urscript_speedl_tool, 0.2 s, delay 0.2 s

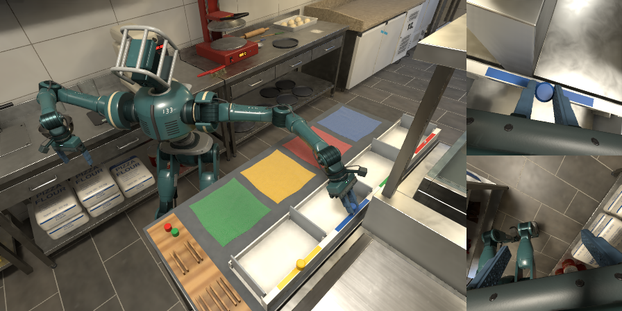R -740 692 832, 0 100 0, -98 0 18, 110. L 356 779 576, 40 82 -42, -72 -1 -70, 27. Base. Camera 876, -6 65 75, 100 9 0

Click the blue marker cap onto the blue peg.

speedl(in_tool([0.000, 0.000, 0.000, 0.00, 0.00, 0.00]), a=5) # right
rq_move(0) # right
speedl(in_tool([0.016, -0.001, 0.018, 0.00, 0.00, 0.00]), a=5) # left
rq_move(255) # left
set_base([0.000, 0.000, 0.00])
